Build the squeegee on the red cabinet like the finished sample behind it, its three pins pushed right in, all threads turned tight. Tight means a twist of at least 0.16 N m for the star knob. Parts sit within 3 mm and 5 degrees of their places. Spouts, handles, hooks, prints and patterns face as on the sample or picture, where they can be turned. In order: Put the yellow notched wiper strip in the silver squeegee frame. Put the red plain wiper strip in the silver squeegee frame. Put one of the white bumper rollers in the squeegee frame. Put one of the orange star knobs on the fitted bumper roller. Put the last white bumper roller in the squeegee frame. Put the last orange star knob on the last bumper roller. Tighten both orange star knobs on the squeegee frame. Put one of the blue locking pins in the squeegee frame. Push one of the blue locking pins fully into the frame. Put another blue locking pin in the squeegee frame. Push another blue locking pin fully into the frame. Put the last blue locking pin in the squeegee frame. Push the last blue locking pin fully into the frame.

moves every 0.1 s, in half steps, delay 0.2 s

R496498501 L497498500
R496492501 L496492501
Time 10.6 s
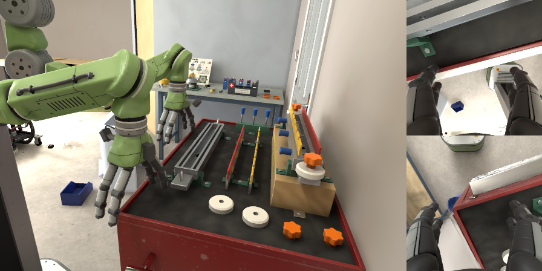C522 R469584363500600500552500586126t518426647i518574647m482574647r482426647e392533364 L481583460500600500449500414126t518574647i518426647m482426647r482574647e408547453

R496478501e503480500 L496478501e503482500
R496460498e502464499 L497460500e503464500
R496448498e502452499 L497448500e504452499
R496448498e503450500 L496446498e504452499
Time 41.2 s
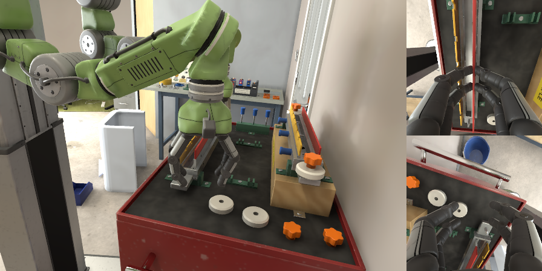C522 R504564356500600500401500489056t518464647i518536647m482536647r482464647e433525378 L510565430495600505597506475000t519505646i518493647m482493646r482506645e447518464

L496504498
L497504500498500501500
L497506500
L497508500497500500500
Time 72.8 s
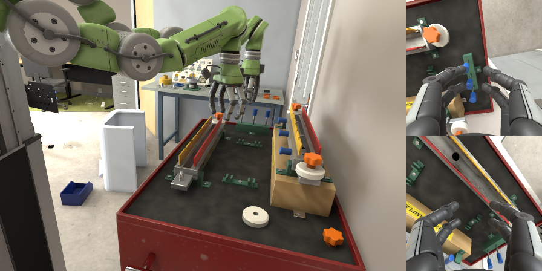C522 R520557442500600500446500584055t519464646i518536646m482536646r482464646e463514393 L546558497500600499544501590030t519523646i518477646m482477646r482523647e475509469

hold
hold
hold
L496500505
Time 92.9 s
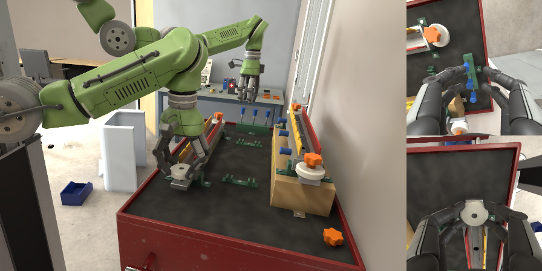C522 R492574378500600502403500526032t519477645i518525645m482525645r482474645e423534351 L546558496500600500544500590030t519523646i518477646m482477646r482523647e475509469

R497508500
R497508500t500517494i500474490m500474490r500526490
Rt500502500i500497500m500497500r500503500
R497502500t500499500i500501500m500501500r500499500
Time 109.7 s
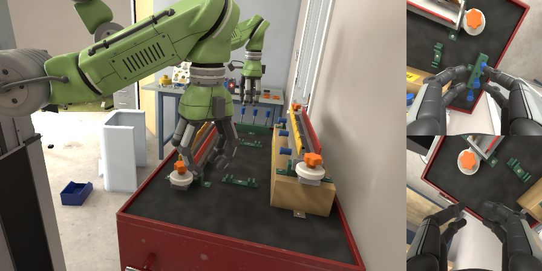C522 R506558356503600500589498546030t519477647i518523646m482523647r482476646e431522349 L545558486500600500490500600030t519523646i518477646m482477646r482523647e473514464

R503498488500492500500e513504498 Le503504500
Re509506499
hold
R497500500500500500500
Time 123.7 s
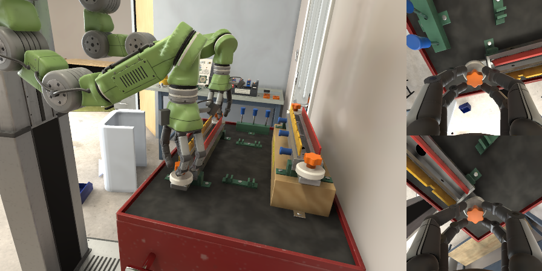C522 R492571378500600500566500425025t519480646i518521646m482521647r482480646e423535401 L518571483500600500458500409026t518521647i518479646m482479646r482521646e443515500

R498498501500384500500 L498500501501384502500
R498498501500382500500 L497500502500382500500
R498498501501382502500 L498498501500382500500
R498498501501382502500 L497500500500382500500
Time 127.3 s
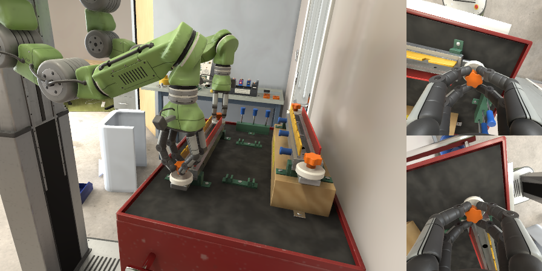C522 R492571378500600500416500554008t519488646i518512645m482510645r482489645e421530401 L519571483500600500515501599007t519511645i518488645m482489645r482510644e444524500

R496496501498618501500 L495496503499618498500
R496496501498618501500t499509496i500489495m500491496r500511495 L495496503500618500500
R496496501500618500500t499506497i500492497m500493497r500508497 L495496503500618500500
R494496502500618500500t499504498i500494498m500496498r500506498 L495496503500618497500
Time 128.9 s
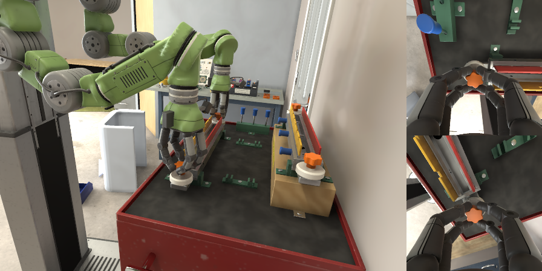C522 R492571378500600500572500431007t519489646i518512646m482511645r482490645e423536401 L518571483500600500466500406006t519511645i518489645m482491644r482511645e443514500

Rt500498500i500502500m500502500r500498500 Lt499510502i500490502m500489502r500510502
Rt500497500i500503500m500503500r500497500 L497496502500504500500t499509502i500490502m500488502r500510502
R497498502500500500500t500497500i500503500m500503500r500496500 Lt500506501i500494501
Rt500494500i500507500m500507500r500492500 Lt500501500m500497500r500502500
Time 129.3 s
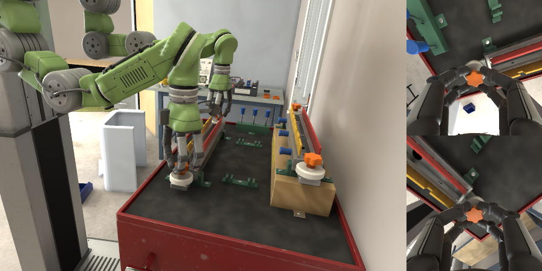C522 R492571378500600500552500415011t519487646i518514646m482513646r482488646e424536401 L518570483500600499442500418021t519519646i518482646m482483646r482518646e443513500

Rt499494501i500508501m500508501r500492501 Li500500501
Ri500508501r500494501 Li500501500m500501500
R497498500500498500500i500502501m500503501 L497500500500498500500
R498498501500484500500t500499500i500499500m500500501e498490501 L497498500500484500500e504502499
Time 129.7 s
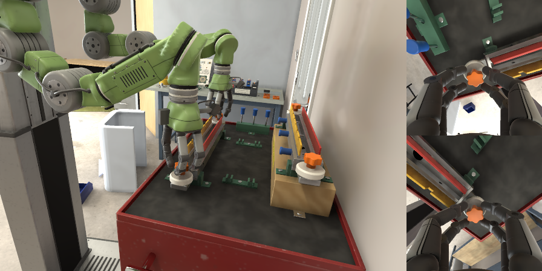C522 R492571379499600500552500415024t519481646i518521646m482520646r482481646e424536401 L518571483500600500442500418027t518522646i518478647m482478646r482521646e443513500

R498498501500464500500m500499500 L498498501500464500500
R497498502500430500500 L497498502500430500500
R496500501500402500500 L497502502500402500500
R498498501500386500500 L498498501500386500500
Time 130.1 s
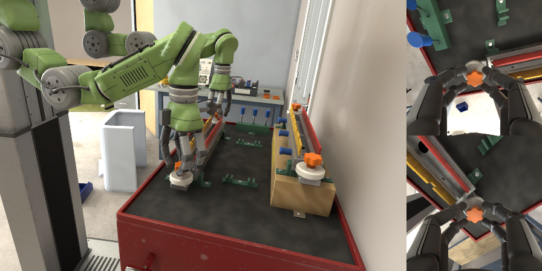C522 R492571378499600500566500425026t518479647i518522647m482521647r482479646e423534401 L518571483500600500457500410026t518521646i518479647m482479646r482521646e443514500

R498498501500382500500 L498498501500382500500
R498496501502382499500 L497498500500382500500
R498498501502382499500 L497500500500382500500
R498498501500382500500 L497498500500382500500
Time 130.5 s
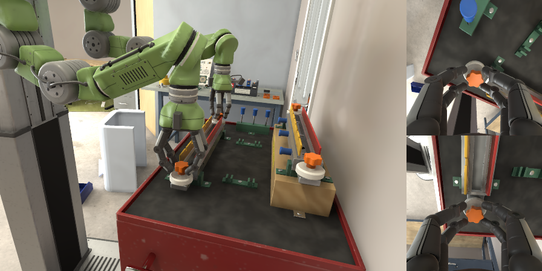C522 R492571379499600500600501496026t518479647i518522646m482521647r482479646e422531401 L518571483500600499535499407026t518521646i518479647m482479646r482521646e443518500

R497500500500382500500 L498498501500382500500
R498498501500382500500 L498498501500382500500
R498498501500382500500 L498500501501382502500
R498498501500382500500 L497500502501382502500
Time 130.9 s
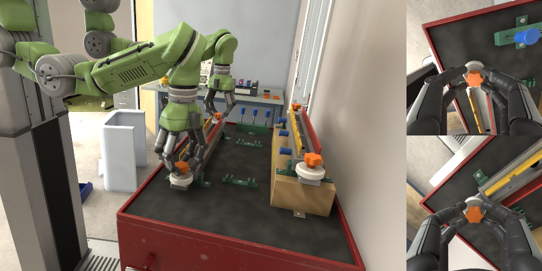C522 R492571378500600500562500578025t518479647i518521646m482521646r482479646e421527402 L518571483501600499596499474026t518521646i518479647m482479646r482521646e444523500

R496498501500384500500 L498498501500382500500
R496500501500384500500 L498498501500382500500
R498498501500382500500e503490500 L497498500500382500500
R498498501500382500500e504500499 L498498501500384500500e506512501
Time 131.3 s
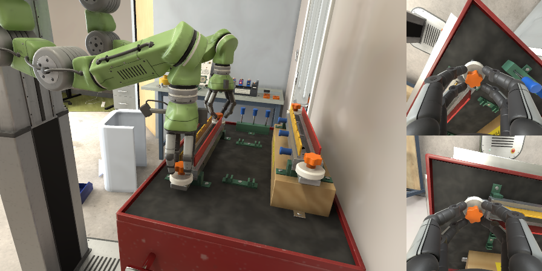C522 R492571379500600500494500600025t518479647i518521646m482520646r482479646e420524402 L519571483500600500589500545026t518521646i518479647m482479646r482521646e445526499

R498498501500382500500e504504499 L498500501500382500500e504500499
R498498501500382500500 L498498501500382500500
R497500502500382500500e503500500 L496500501498382501500e504504499
R496498501500382500500e503504500 L496498501500382500500e503500500
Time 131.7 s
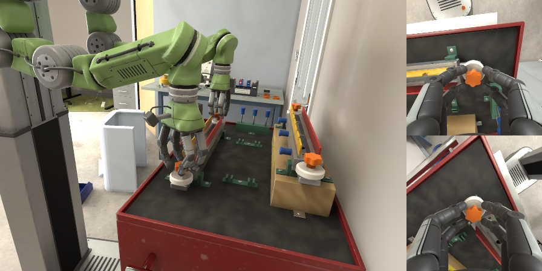C522 R492571378500600500422500563025t518479647i518521646m482520646r482479646e420523402 L519571483500600500526500597026t518521646i518479647m482479646r482521646e446529499

R497498500500382500500e504504499 L498498501500382500500e502496499
R498498501500382500500 L498498501500382500500
R498500501500382500500e502500499 L498500501500382500500e504506499
R498498501502382499500e503506498 L498500501500382500500e504500499
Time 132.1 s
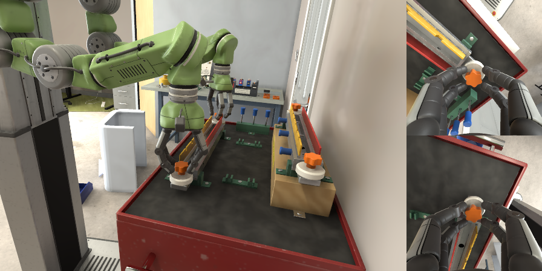C522 R492571378499600500401499484025t518479647i518521646m482520646r482479646e420523402 L518571483500600500446500584026t518521646i518479647m482479646r482521646e446529499

R498498501502388499500t500503500i500498500m500498500r500502500 L498498501500388500500t500498500i500503500m500502500r500498500
R498498501500412500500t500505500i500496500m500496500r500505500 L498498501500412500500t500495500i500505500m500504500r500496500
R496500501500444500500t500505500m500496500e504502499 L498498501500444500500m500504500e504506499
R496498501500488500500t500505500i500496500m500496500r500505500 L496500501500488500500t500495500i500505500m500504500r500496500
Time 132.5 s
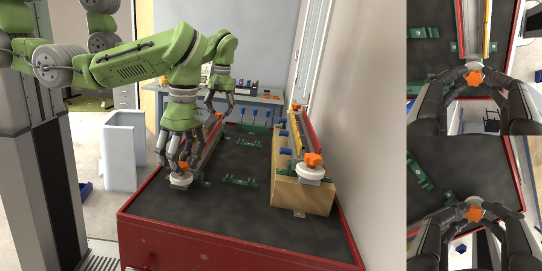C522 R492571379500600500443500418023t518481647i518520646m482520646r482480646e420522402 L519571483500600500402500519024t518520646i518480647m482479646r482520646e446530499

R498498501500526500500i500496500m500496500r500504500 L496498501499526498500t500495500i500504500m500504500r500496500
R498498501500568500500t500501500i500498500m500499500r500501500 L498498501499570498500t500501500m500504500r500496500
R498498501500600500500t500503498i500495498m500496498r500504498 L498498501500600500500t500498499i500505498m500504499r500496499
R497498502500616500500t500507497i500492496m500492496r500509496 L497498502500614500500t500495498i500509496m500508497r500493497
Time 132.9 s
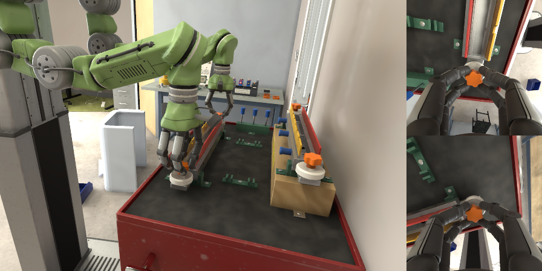C522 R492571378500600500444500417015t518486647i518516647m482515646r482485647e420523402 L518571483500600500402500518014t519515647i518485647m482484646r482516646e446531499

R497498502498618501500t500508497i500490496m500490496r500510496 L497498502500618500500t500492497i500511495m500508496r500491496
R497498502498618501500t500508497i500489496m500491497r500510496 L497498502500618500500t500492497i500511495m500509496r500491496e496474501
R497496502499618498500t500508497i500488496m500491497r500511496 L497498502500618500500t500491497i500513495m500510496r500490496
R496496501499618498500t500509496i500487495m500490496r500511495 L497496502499618498500t499491496i500514494m500512495r500489495
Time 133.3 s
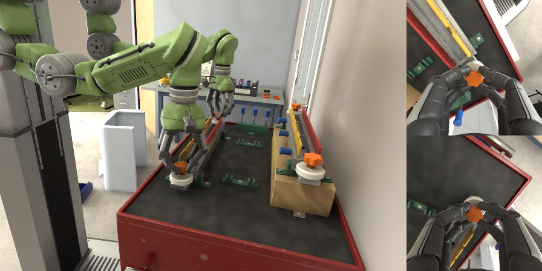C522 R492571378499600500400499493010t519488646i518514645m482511645r482489645e421528401 L519571483500600500454500589011t519514646i518487646m482487645r482512645e445526499

R496496501500618500500e506506498 L497496502499618498500e500492500
R496496501498618501500t499511496i500487495m500490496r500512496 L497496502499618498500
R496496501498618501500 L497496502500618500500
R496496501500618500500 L497496502502618499500
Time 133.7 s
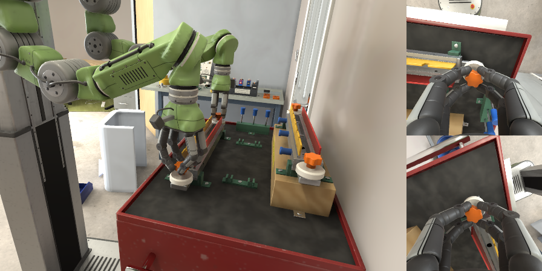C522 R492571378499600500428500569008t519488646i518512645m482510644r482489645e422531401 L519571483500600499535501594008t519512645i518488646m482487645r482511645e444524500

R496496501500618500500t500509496i500490496 L497496502500618497500e498470501
R495496503500618500500t500507497i500492497m500492497r500508497 L495496503499618498500
R495498503498618501500t500505498i500494498m500494498r500506498 L496496505500618500500
R495498503498618501500t499504498i500496498m500496498r500504498 L496496505500618500500
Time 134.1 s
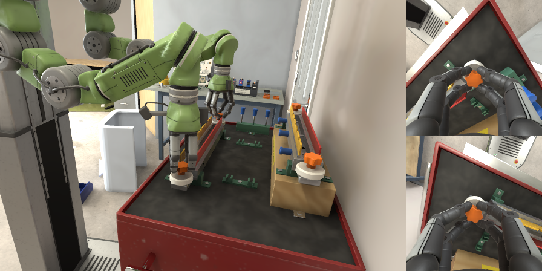C522 R492571378499600500493500600007t519489646i518512645m482510645r482490645e423534401 L519571483500600500589500546008t519512645i518488645m482488645r482511645e443520500

R495496503500618500500t499503499i500497499m500497499r500503499 L498496504499618498500
R495498503499618498500t499502499i500497499m500498499r500502499 L498496504499618498500
R495498503500618500500e503506500 L498496504499618498500e503494500
R495498503500618500500i500497499r500501499 L498496504499618498500
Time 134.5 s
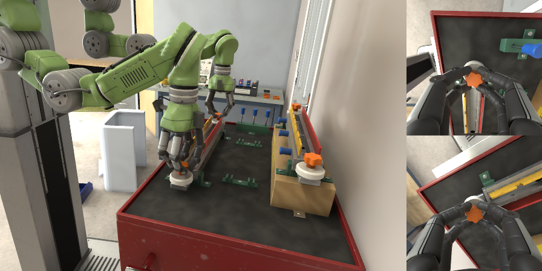C522 R492571378500600500570500572008t519489646i518513646m482511645r482489646e423536401 L518571483500600500594500465008t519512645i518488645m482488645r482511645e443516500

R497498502500618500500 L498496504499618498500e503502500
R497498502500618500500i500496499m500496499r500502500 L498496504499618498500
R497496502500618500500t500504498i500495498m500495498r500504499 L498496504500618500500e504500499
R497496502500618500500i500494498m500494498r500505498 L497496502500618500500
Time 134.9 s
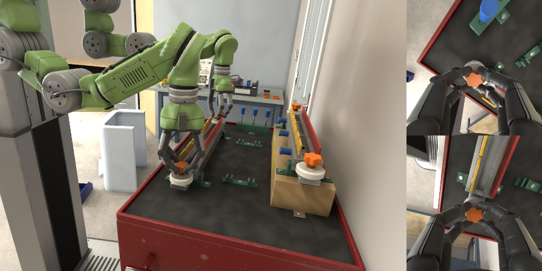C522 R492571378500600500600500497009t519489646i518513646m482511645r482489645e423536401 L518571483500600499537499407008t519513645i518489645m482488645r482512645e443514500

R497498502500614500500i500495498m500495498r500503498 L497496502500614500500e504498499
R497496502500588500500t500501500i500499500m500499500r500501500 L497496502499588498500t500496498i500507496m500506497r500494497
R497496502500558500500t500499500i500501500m500501500r500499500 L497494502499558498500t500503500i500498500m500497500r500502500
R497496502500528500500t500498500i500502500m500502500r500499500 L497494502500528500500t500507501i500491501m500491502r500508502
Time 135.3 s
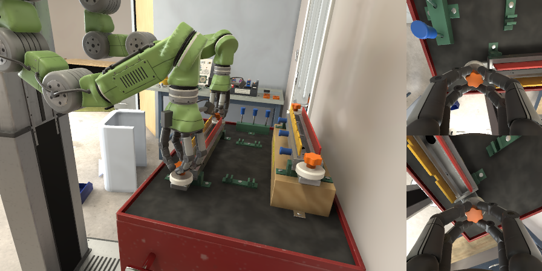C522 R492571378500600500567500425008t519489646i518513645m482511645r482489645e423536401 L518571483500600500458500409008t519513645i518489645m482489645r482512645e443514500

Rt499498500i500502500m500503500r500498500 L497496502500510500500t499508501i500490501m500490502r500509502
R497498502t499497500i500503500m500503500r500497500 Lt499507501i500491501m500491502r500509502
Rt500494500i500506500m500506500r500492500 Lt499503501i500496501m500496501r500504501
Rt500494500i500508500m500508500r500491500e492480503 Lt500500501i500499500m500499500r500501500
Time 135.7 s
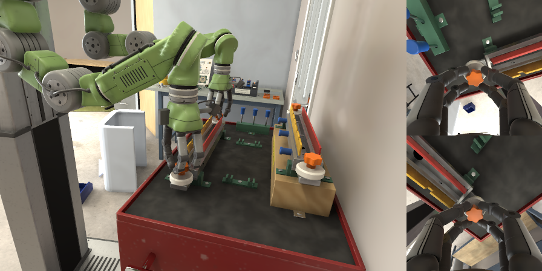C522 R492571378499600500552501415013t519487646i518515646m482514645r482488646e424536401 L518571483500600500442500418024t519520646i518481646m482481646r482519646e443513500

Rt500495501i500508501m500507501r500493501 Lt500499500i500501500m500501500
Ri500503501m500503501r500497501 L498498501500498500500
R498498501500486500500i500499501 L498498501500486500500
R498498501500468500500 L497498500500468500500
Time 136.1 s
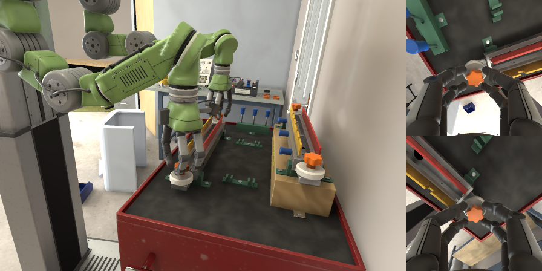C522 R492571379499600500552501415027t518480646i518523646m482521646r482479646e424536401 L518571483500600499442500418027t518521647i518478646m482479647r482521647e443513500

R496498501500436500500i500498500 L497500500500436500500
R496498501500410500500 L498500501500406500500
R498500501500396500500 L498498501500390500500
R498498501500392500500 L497498502500386500500
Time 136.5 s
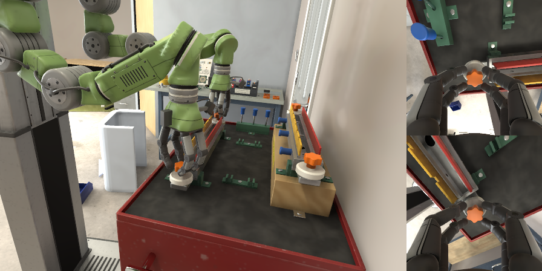C522 R492571378499600500576501435026t518479647i518521647m482521646r482479647e423535401 L518571483500600500471500404026t518521647i518479646m482479647r482521647e443515500

R498498501500392500500 L497500500500386500500
R498498501502392499500 L498500501500386500500
R498500501502390499500 L498498501500386500500
R497498500500390500500 L497498502501386502500
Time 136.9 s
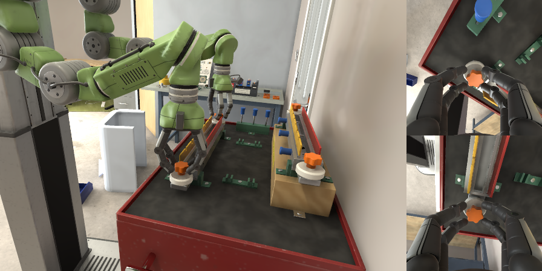C522 R492571379499600500600501506026t518479647i518521647m482521646r482479647e422532401 L518571483500600500549499413026t518521647i518479646m482479647r482521647e443519500

R496498501500392500500 L497498500500386500500
R497498502500392500500 L497498500500386500500
R498498501500392500500 L498500501500388500500
R498498501500392500500 L498500501500388500500
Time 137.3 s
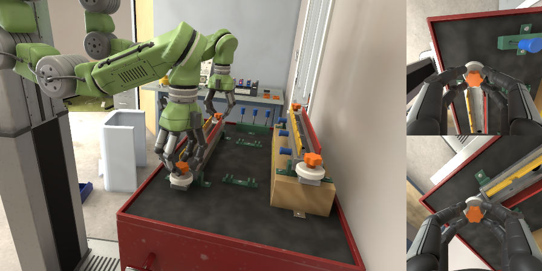C522 R492571378499600500567500574025t518479647i518521647m482521646r482479647e421528401 L518571483501600500597499476026t518521647i518479646m482479647r482521647e444523500

R498498501500392500500 L498500501500386500500
R498500501500392500500 L497498500498386501500
R498500501500392500500 L497498502498386501500
R498498501500390500500e500494500 L498498501500386500500e506508501
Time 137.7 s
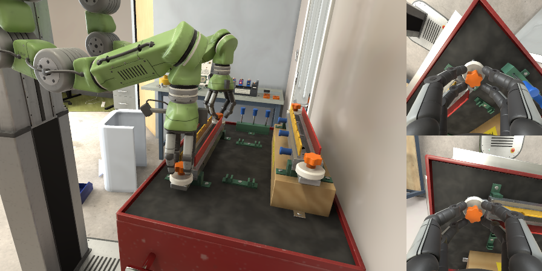C522 R492571378499600500487500599025t518479647i518521647m482521646r482479647e420524402 L518571483500600500579500561026t518521647i518479646m482479647r482521647e445528499

R496498501500390500500 L498500501501386502500
R496498501500392500500e502504499 L497498500501388502500e508502497
R497500502500392500500 L498498501500388500500
R498498501500392500500e504502499 L498498501500386500500e501506502
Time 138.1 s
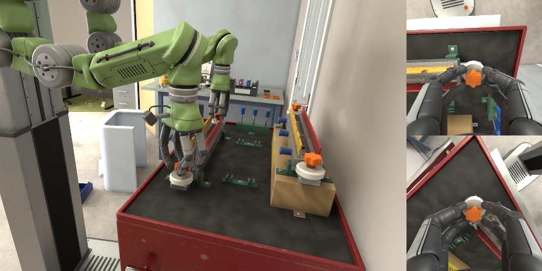C522 R492571379499600500427500569025t518479647i518521647m482521646r482479647e420522402 L518571483500600500520500598026t518521647i518479646m482479647r482521647e446530499

R498498501501390502500e504502499 L498498501500386500500e503498500
R498498501500390500500 L496500501500386500500
R497498500502392499500e502500499 L496500501500386500500e501502502
R497498500502392499500 L498498501500386500500
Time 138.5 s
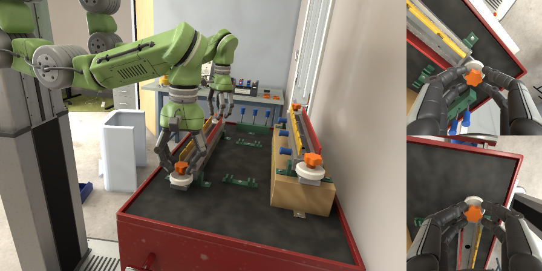C522 R492571379499600500400499499025t518479647i518521647m482521646r482479647e420523402 L518571483500600500444500583026t518521647i518479646m482479647r482521647e446530499

R498498501500390500500e504502499 L498498501500386500500e503500500
R497500502500394500500t500503500i500497500m500499500r500502500 L498498501500390500500t500498500i500502500m500503500r500498500
R498498501500416500500t500506500i500495500m500496500r500505500e504502499 L498498501500412500500t500495500i500505500m500506500r500495500e502500499
R497498500500444500500i500495500 L498498501500442500500t500495500
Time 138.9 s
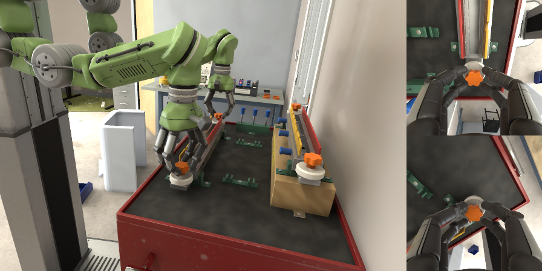C522 R492571379500600500429499429025t518480647i518521647m482521646r482479647e420522402 L518571483500600500401500516026t518521647i518479646m482479647r482521647e446531499

R498498501500484500500t500505500i500495500m500496500r500505500 L496500501500484500500t500495500i500505500m500506500r500495500
R497500502500520500500i500496500m500496500r500504500 L497498500499522498500t500499500i500502500m500501500r500498500
R498498501500560500500i500498499m500499500r500501500 L498498501499564498500t500497498i500504498m500505497r500495498
R497498502500590500500t500505498i500493497m500495498r500505498 L498498501500594500500t500495498i500508497m500508496r500492497
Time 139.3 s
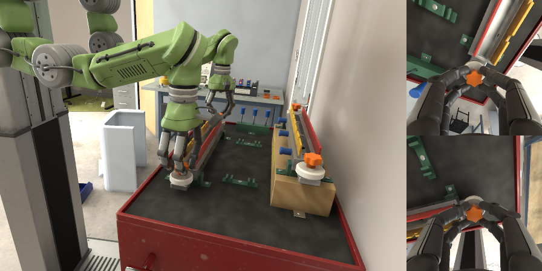C522 R492571378500600500450500414014t518486647i518516647m482516646r482485647e420523402 L518571483500600500401500490015t518516647i518484647m482486647r482516647e446532499

R497500502500606500500t500508496i500489495m500491496r500509496 L497500502500610500500t500494498m500509497r500492497
R497498502500610500500t500508496i500489495m500491496r500510495 L497498502500614500500t500494498i500508497m500509497r500493497
R496498501500610500500t500508496i500487495m500491497r500511496 L497496502499614498500t500493498i500508497m500510497r500492497
R497496502497610500500t500509496i500485494m500491496r500511495 L497498502499614498500t500492497i500510496m500511495r500490496
